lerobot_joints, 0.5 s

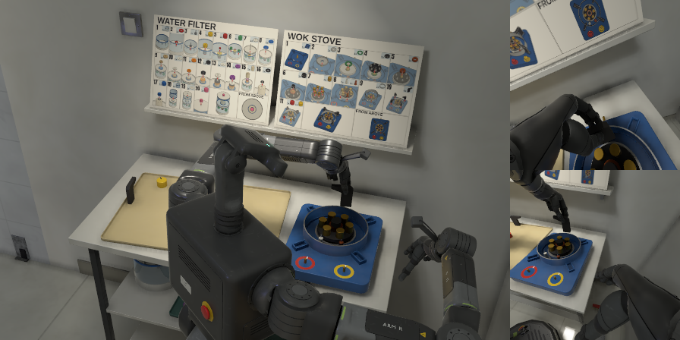R joints 81 52 -75 97 -76 61 -163, 478 -137 200, -35 36 -86, 83 55 -11, 96, tips 15 -12 123, 21 106 124, 4 106 125, -13 107 122, -28 104 102. L joints 87 41 -82 98 48 -91 105, 582 220 199, 17 -17 -97, -68 -73 1, 9, tips 15 -35 124, 23 -59 125, 6 -59 125, -10 -43 56, -22 -42 51. Torso joints 299. Base. Camera -543 -887 1309, 48 68 -56, 82 -57 0
{"right_j1.pos": 80.7, "right_j2.pos": 51.9, "right_j3.pos": -75.1, "right_j4.pos": 97.0, "right_j5.pos": -76.4, "right_j6.pos": 60.7, "right_j7.pos": -162.6, "right_grip.pos": 100, "right_thumb_x.pos": 15.0, "right_thumb_y.pos": -12.0, "right_thumb_z.pos": 123.1, "right_index_x.pos": 21.1, "right_index_y.pos": 105.6, "right_index_z.pos": 124.2, "right_middle_x.pos": 4.0, "right_middle_y.pos": 106.3, "right_middle_z.pos": 125.3, "right_ring_x.pos": -12.5, "right_ring_y.pos": 106.7, "right_ring_z.pos": 121.6, "right_little_x.pos": -28.1, "right_little_y.pos": 104.4, "right_little_z.pos": 102.2, "left_j1.pos": 87.3, "left_j2.pos": 41.4, "left_j3.pos": -81.9, "left_j4.pos": 97.6, "left_j5.pos": 48.5, "left_j6.pos": -90.9, "left_j7.pos": 105.3, "left_grip.pos": 9, "left_thumb_x.pos": 14.9, "left_thumb_y.pos": -35.1, "left_thumb_z.pos": 123.9, "left_index_x.pos": 23.1, "left_index_y.pos": -58.9, "left_index_z.pos": 125.0, "left_middle_x.pos": 6.3, "left_middle_y.pos": -58.8, "left_middle_z.pos": 125.2, "left_ring_x.pos": -10.0, "left_ring_y.pos": -43.2, "left_ring_z.pos": 56.0, "left_little_x.pos": -22.0, "left_little_y.pos": -41.9, "left_little_z.pos": 50.9, "t1.pos": 298.9, "forward.pos": 0.0, "left.pos": 0.0, "turn_left.pos": 0.0}

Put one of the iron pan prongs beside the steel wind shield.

{"right_j1.pos": 80.5, "right_j2.pos": 51.9, "right_j3.pos": -75.1, "right_j4.pos": 97.0, "right_j5.pos": -76.5, "right_j6.pos": 60.5, "right_j7.pos": -162.7, "right_grip.pos": 100, "right_thumb_x.pos": 14.9, "right_thumb_y.pos": -12.0, "right_thumb_z.pos": 123.1, "right_index_x.pos": 21.1, "right_index_y.pos": 105.6, "right_index_z.pos": 124.3, "right_middle_x.pos": 3.9, "right_middle_y.pos": 106.3, "right_middle_z.pos": 125.3, "right_ring_x.pos": -12.6, "right_ring_y.pos": 106.7, "right_ring_z.pos": 121.6, "right_little_x.pos": -28.2, "right_little_y.pos": 104.3, "right_little_z.pos": 102.2, "left_j1.pos": 87.4, "left_j2.pos": 24.5, "left_j3.pos": -83.3, "left_j4.pos": 76.1, "left_j5.pos": 46.1, "left_j6.pos": -100.7, "left_j7.pos": 120.1, "left_grip.pos": 0, "left_thumb_x.pos": 16.3, "left_thumb_y.pos": -52.9, "left_thumb_z.pos": 117.1, "left_index_x.pos": 22.5, "left_index_y.pos": -50.1, "left_index_z.pos": 121.4, "left_middle_x.pos": 5.6, "left_middle_y.pos": -49.1, "left_middle_z.pos": 120.8, "left_ring_x.pos": -10.1, "left_ring_y.pos": -43.1, "left_ring_z.pos": 55.8, "left_little_x.pos": -21.6, "left_little_y.pos": -41.9, "left_little_z.pos": 50.9, "t1.pos": 300.7, "forward.pos": 0.0, "left.pos": 0.0, "turn_left.pos": 0.0}
